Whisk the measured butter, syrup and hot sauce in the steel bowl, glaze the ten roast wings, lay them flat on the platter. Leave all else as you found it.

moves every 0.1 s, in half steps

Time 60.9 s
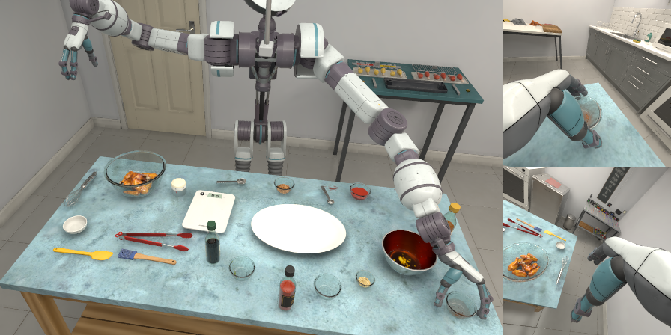C537 R340650608500600500467500405119t521486652i530630654m506630655e374656724 L675752413482577438404500528105t522504653i530380655m506380654e644685565

L500486500
L500462500e522478506
L500438504500502500500e538468515
L496426514500504500500e551466528
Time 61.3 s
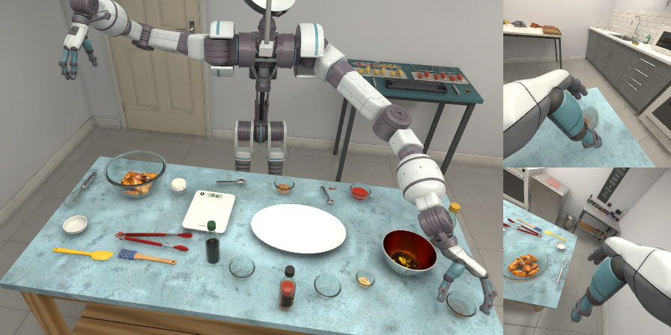C537 R340650608500600500467500405119t521486652i530630654m506630655e374656724 L674743413482576438404500529105t522504653i530380655m506380654e648681567

L490434536500512500500e572472552
L479446564500522500500e597476580
L471456592502532501500e611474607
L465464611501538503500e609470618
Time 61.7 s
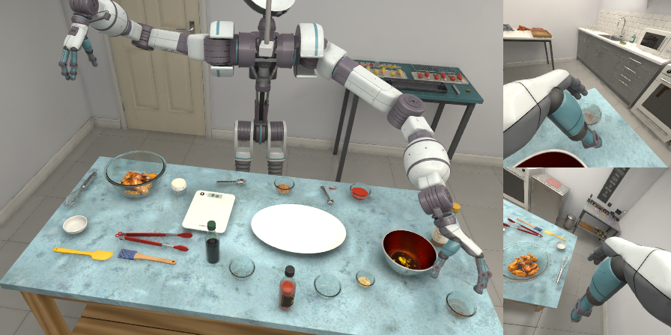C537 R340651608500600500467500405119t521486652i530630654m506630655e374656724 L670733427473577442410501543105t522504653i530380655m506379654e665676581

L463466618501540503500e598464621
L461468621501542503500e584458617
L459472620501542503500e573454613
L459468617501542503500
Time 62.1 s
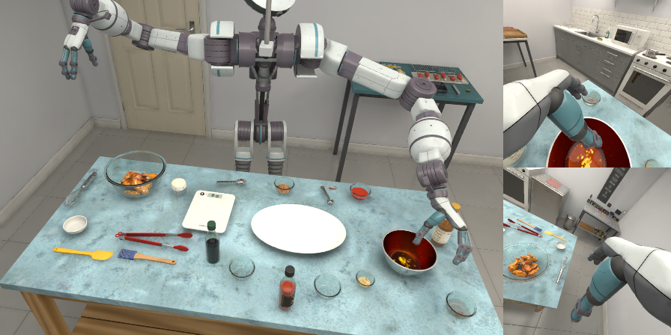C537 R340650608500600500467500405119t521486652i530630654m506630655e374656724 L661726451459577450424502565105t522504653i530380655m506379654e683669605

L458474619502542504500
L459474620502544504500
L459478620501544503500
L459488620501542503500
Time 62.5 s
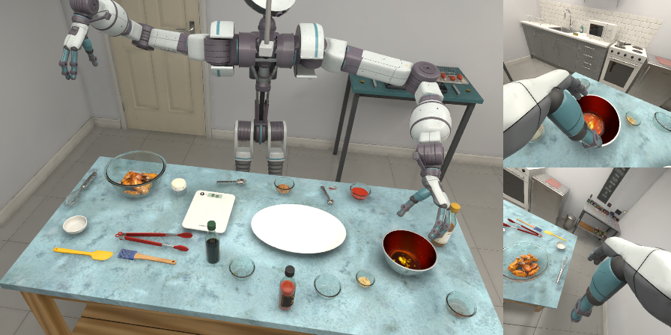C537 R340650608500600500467500405119t521486652i530630654m506630655e374656724 L652722475447577465446501584105t522504653i530380655m506379654e692659624

L458496619501542503500
L458502619501542503500
L458506619501542503500
L458512619501540503500
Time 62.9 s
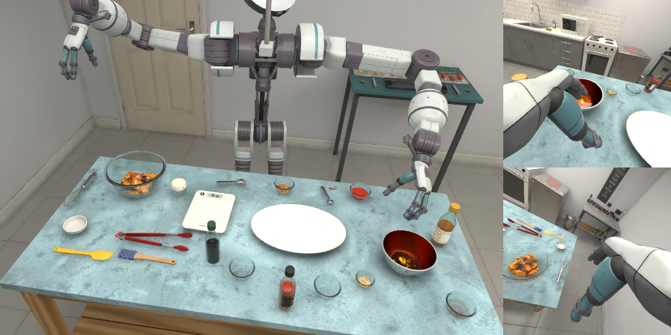C537 R340650608500600500467500405119t521486652i530630654m506630655e374656724 L643722500439577481471501596105t522504653i530380655m506379654e696652641

L456514618502540501500
L456516618502542501500
L455516615501542503500
L457518616501542503500
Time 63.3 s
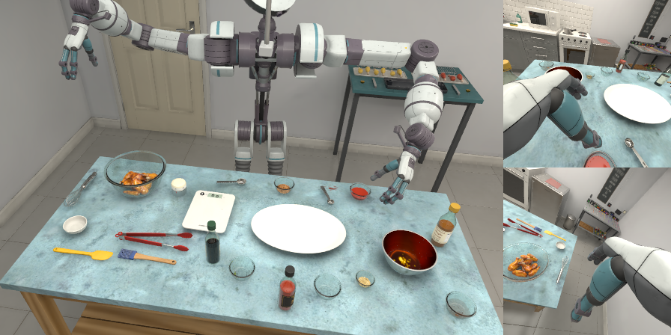C537 R340650608500600500467500405119t521486652i530630654m506630655e374656724 L634726524436577498498501600105t522504653i530380655m506379654e697646653

L458518615501540503500
L458516610502538501500e499484537
L464514597502534501500e499492534
L471510576501528503500e499494525
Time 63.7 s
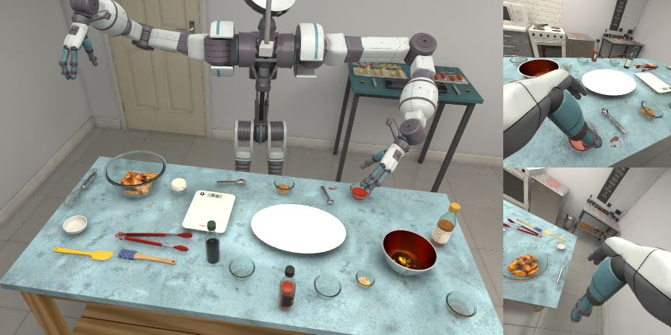C537 R340651608500600500467500405119t521486652i530630654m506630655e374656724 L626729546438577513522501598105t522504653i530380655m506379654e697641661

L481512552503520502500
L492498521
L499504506502504501500
hold
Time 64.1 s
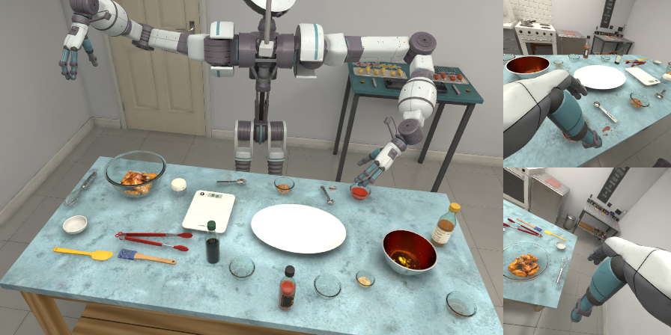C537 R340650608500600500467500405119t521486652i530630654m506630655e374656724 L624730551438577518528500596105t522504653i530380655m506379654e697641663

hold
hold
hold
hold
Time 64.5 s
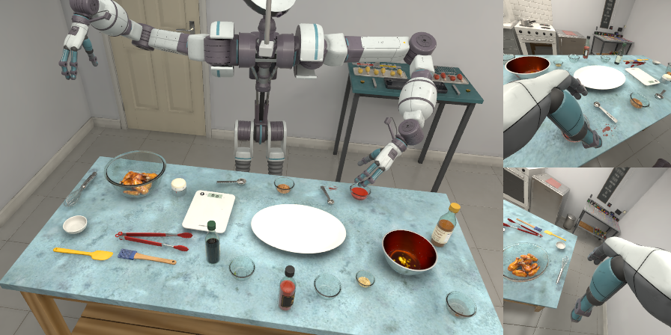C537 R340650608500600500467500405119t521486652i530630654m506630655e374656724 L625730551438577518528500596105t522504653i530380655m506379654e697641663

L501502498
hold
hold
hold
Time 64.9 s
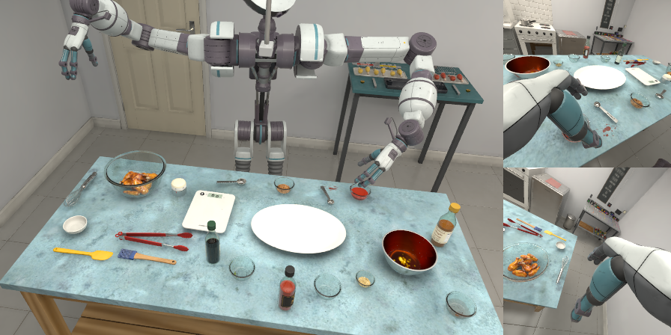C537 R340650608500600500467500405119t521486652i530630654m506630655e374656724 L625730550438577518528500596105t522504653i530380655m506379654e697641662

L504526498
L507550492
L508566491
L508562491
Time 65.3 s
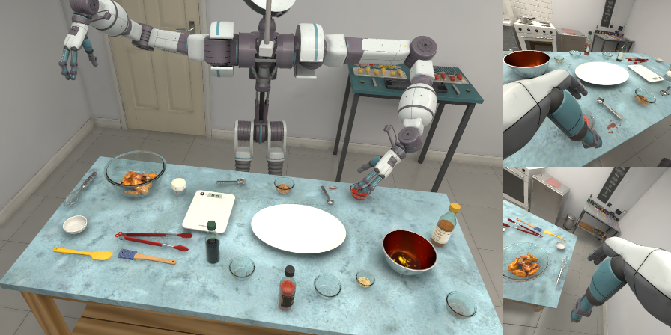C537 R340650608500600500467500405119t521486652i530630654m506630655e374656724 L626739549438576518528500596105t522504653i530380655m506379654e697644658

L505560496
L503554499
L500550500
L500544500
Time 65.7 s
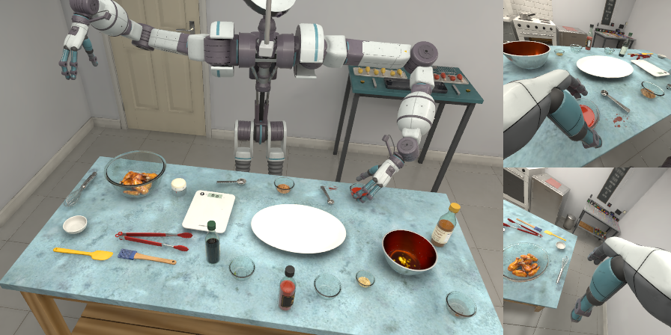C537 R340650608500600500467500405119t521486652i530630654m506630655e374656724 L626750549438576518528500596105t522504653i530380655m506379654e697648653

L500528500
L502512501
hold
hold
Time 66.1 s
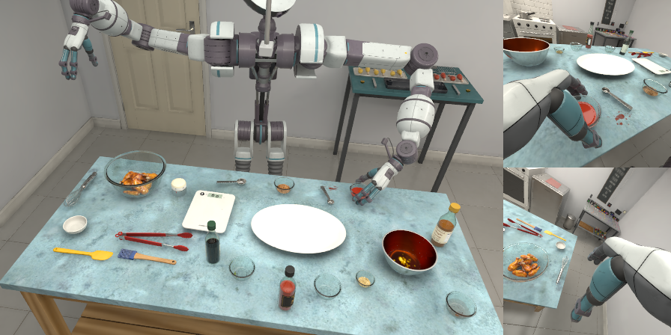C537 R340650608500600500467500405119t521486652i530630654m506630655e374656724 L626753549438576518528500596105t522504653i530380655m506379654e697649652

hold
hold
Lt500498500i500502500m500502500
Lt500495500i500505500m500506500
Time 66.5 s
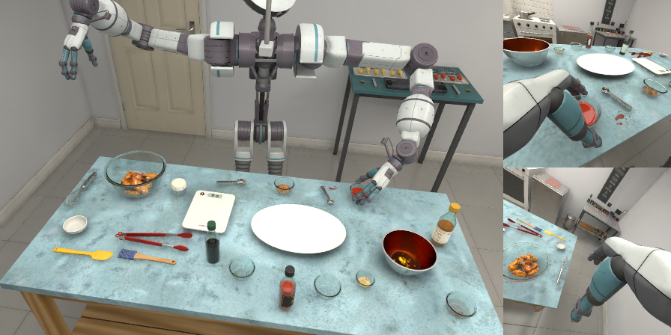C537 R340650608500600500467500405119t521486652i530630654m506630655e374656724 L626753549438577518528500596102t522503653i530381655m506380654e697649652

Lt500492500i500509500m500509500
Lt500490500i500510500m500511500
Lt499489500i500511500m500511500
Lt499489500i500511500m500511500
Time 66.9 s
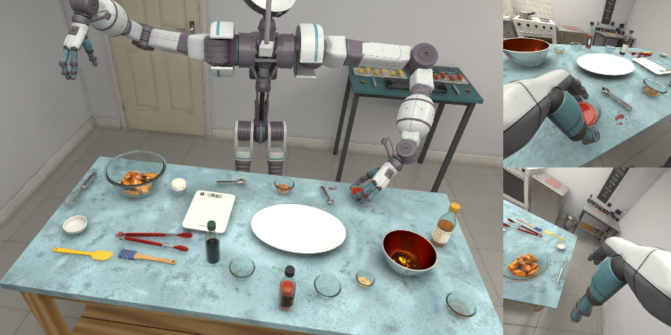C537 R340650608500600500467500405119t521486652i530630654m506630655e374656724 L626753549438577518528500596078t521491653i530394655m506393654e697649652

Lt500489500i500511500m500506501
Lt500490500i500505500m500497500
Lt500501500i500501500m500501500
Lt500495500i500504500m500504499
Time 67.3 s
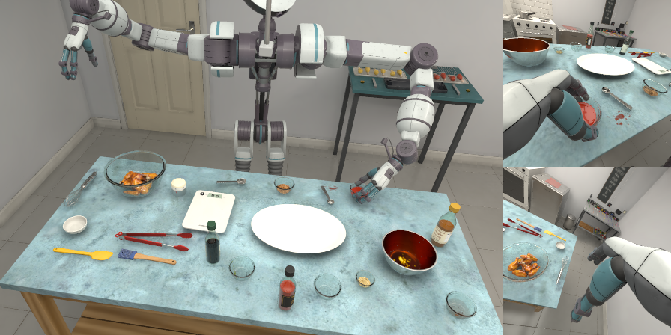C537 R340650608500600500467500405119t521486652i530630654m506630655e374656724 L626753549438577518528500596071t521488653i530398655m506395655e697649652

Lt501489499i500510499m500507499
Lt501483499i500512499m500506499
L500496500
L500482500t501482498i499512499m500508499
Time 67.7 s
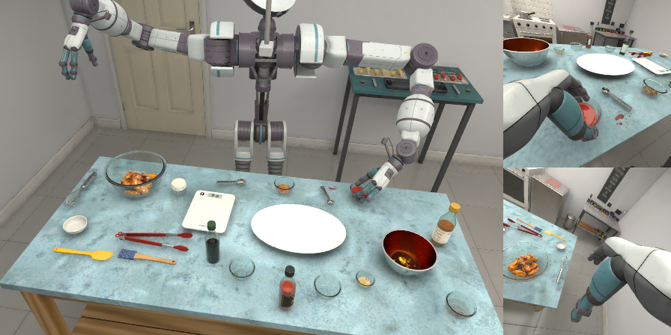C537 R340650608500600500467500405119t521486652i530630654m506630655e374656724 L626752549438576518528500596068t521486653i530400654m506397654e697649652

L500466500
L501446498
L500432500i500512499
L500430500
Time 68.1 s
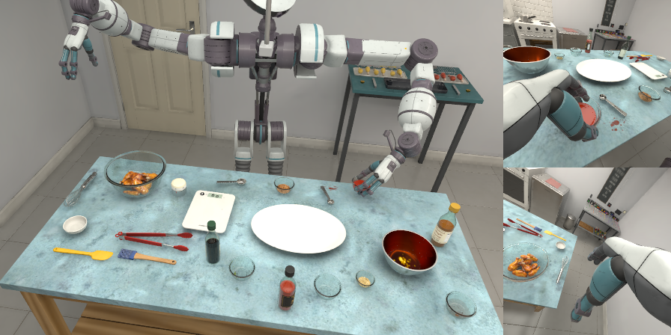C537 R340650608500600500467500405119t521486652i530630654m506630655e374656724 L626741549438577518528500596067t521486653i530401654m506397654e697646656

L500440500
L498464499
hold
hold
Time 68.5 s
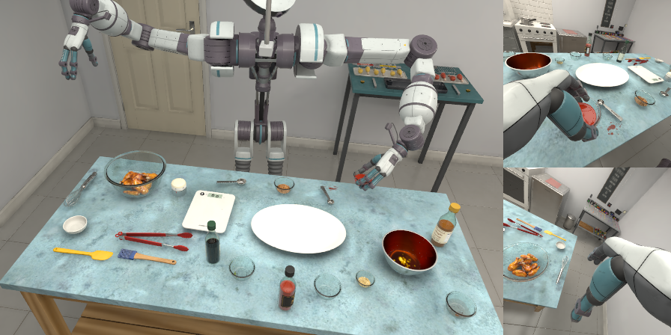C537 R340650608500600500467500405119t521486652i530630654m506630655e374656724 L626735549438577518528500596067t521487653i530401654m506398654e697643659

hold
hold
hold
hold
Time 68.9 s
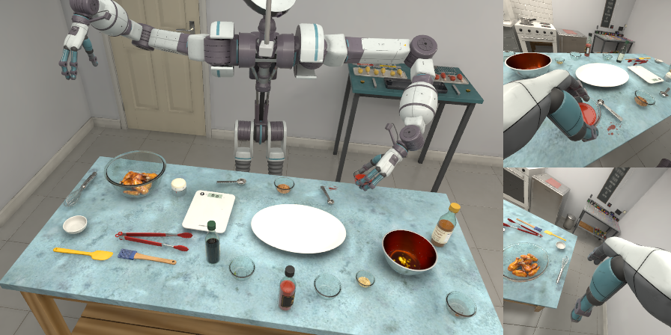C537 R340650608500600500467500405119t521486652i530630654m506630655e374656724 L626735549438577518528500596067t521487653i530401654m506398654e697643659

hold
hold
L513488470500498500500
L526476441500494500500
